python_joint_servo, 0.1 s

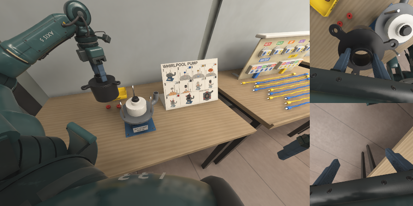R joints -27 133 25 119 -60 65 -138, 383 -279 206, 0 0 -100, 0 100 0, 110. L joints 121 83 -94 103 -80 115 8, 358 451 294, 0 0 -100, -24 -97 0, 49. Torso joints 331. Base. Head 29 41. Camera 103 40 506, 66 36 -66, 48 -88 0
right.servo_j([-0.478, 2.314, 0.437, 2.081, -1.046, 1.142, -2.408])
right.gripper.move(0.110)
left.servo_j([2.111, 1.449, -1.648, 1.799, -1.393, 2.007, 0.146])
left.gripper.move(0.049)
torso.move(0.331)
base.move(0.000, 0.000, 0.000)
head.move(0.498, 0.720)

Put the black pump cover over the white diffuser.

right.servo_j([-0.481, 2.313, 0.435, 2.082, -1.049, 1.138, -2.407])
left.servo_j([2.175, 1.414, -1.698, 1.779, -1.373, 2.012, 0.162])
left.gripper.move(0.043)
torso.move(0.332)
